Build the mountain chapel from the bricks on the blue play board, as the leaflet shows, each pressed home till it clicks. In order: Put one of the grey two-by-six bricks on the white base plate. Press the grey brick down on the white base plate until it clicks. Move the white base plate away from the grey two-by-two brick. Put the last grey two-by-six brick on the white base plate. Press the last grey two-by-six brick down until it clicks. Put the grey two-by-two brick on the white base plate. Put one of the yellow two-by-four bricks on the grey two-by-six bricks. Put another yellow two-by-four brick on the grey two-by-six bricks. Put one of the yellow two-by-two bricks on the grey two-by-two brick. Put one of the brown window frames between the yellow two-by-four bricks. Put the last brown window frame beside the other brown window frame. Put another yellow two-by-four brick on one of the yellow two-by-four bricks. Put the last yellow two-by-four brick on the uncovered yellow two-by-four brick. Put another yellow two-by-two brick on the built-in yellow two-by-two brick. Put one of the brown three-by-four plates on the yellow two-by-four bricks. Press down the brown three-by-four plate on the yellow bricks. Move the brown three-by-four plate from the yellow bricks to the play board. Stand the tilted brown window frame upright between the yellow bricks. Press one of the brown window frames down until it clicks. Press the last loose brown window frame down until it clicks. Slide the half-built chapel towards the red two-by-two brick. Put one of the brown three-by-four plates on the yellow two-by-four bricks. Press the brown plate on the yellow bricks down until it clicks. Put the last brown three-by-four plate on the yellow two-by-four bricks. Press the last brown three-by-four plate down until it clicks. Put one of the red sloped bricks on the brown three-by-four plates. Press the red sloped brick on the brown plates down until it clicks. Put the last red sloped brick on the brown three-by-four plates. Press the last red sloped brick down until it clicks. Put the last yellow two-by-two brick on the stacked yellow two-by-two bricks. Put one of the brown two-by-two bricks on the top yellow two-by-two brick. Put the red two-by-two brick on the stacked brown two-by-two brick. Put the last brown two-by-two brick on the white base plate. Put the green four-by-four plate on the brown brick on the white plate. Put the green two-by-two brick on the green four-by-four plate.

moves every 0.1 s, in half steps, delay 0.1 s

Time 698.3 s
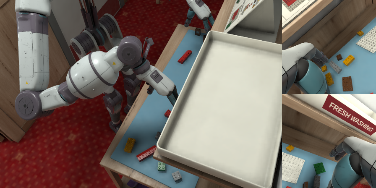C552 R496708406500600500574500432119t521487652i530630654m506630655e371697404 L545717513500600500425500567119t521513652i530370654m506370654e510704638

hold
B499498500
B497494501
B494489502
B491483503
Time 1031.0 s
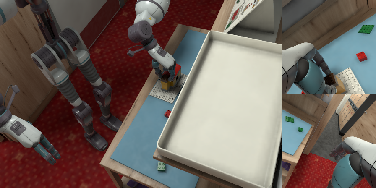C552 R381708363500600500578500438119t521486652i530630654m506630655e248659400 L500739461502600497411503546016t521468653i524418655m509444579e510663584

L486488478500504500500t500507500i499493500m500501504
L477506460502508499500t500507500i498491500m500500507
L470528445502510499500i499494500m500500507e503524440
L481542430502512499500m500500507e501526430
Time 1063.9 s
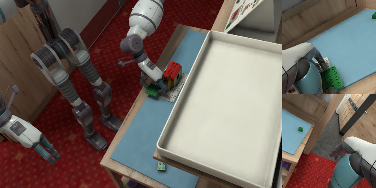C552 R381709363500600500578500438119t521486652i530630654m506630655e248659400 L484757457495599489412501548034t523479638i524406639m509445579e506674580

hold
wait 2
L501504502
L501498502
L501496502
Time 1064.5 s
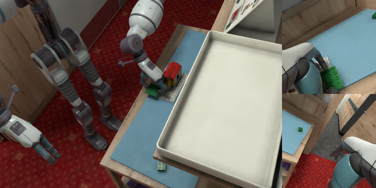C552 R381708363500600500578500438119t521486652i530630654m506630655e248659400 L484757457495599489412501548033t523479638i524406640m509445579e506674580

L500494500
hold
L498498501
L498500501
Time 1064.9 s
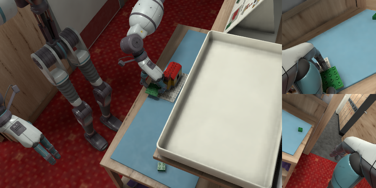C552 R381708363500600500578500438119t521486652i530630654m506630655e248659400 L484756457495599489412501548033t524478638i523405640m509445579e506673580

hold
hold
L497484493498500501500
L494472481496500502500
L485478454494500500500e505506461
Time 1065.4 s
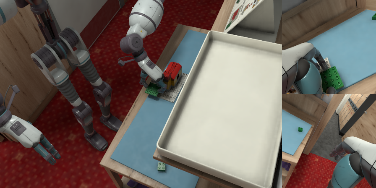C552 R382708363500600500578500438119t521486652i530630654m506630655e248659400 L484755456495599488412501548033t524478638i523405640m509445579e506673580

L479500429494500500500t501482495i503519494e501522436
L481520423494500500500e492534436
L486534436492500501500e486534452
L491540465
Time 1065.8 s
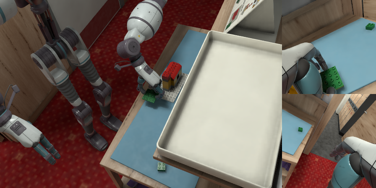C552 R381708363500600500578500438119t521486652i530630654m506630655e248659400 L480753443494598484412502548033t524478638i523405640m509445579e506677569

L497536488496500500500
L500524500
L501510502498500501500
hold
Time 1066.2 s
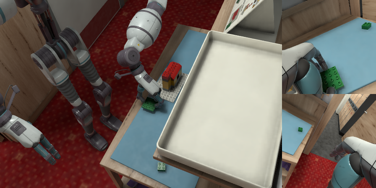C552 R381708363500600500578500438119t521486652i530630654m506630655e248659400 L479760438494598481412504548033t524478638i523405640m509445579e503682565

hold
L500512500
L502518499498500501500
L502516499
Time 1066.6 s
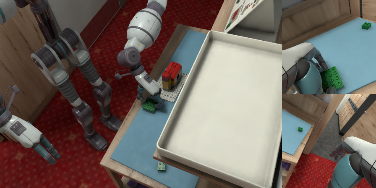C552 R381708363500600500578500438119t521486652i530630654m506630655e248659400 L479762438493598480412503548033t524478638i523405640m509445579e503683566

hold
hold
hold
L500502500
L500506500
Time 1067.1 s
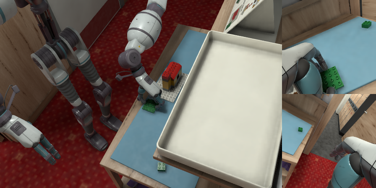C552 R381708363500600500578500438119t521486652i530630654m506630655e248659400 L480763438493598480412504548033t524478638i523405640m509445579e502683566

L500510500
L500512500
L500510500
L500500500
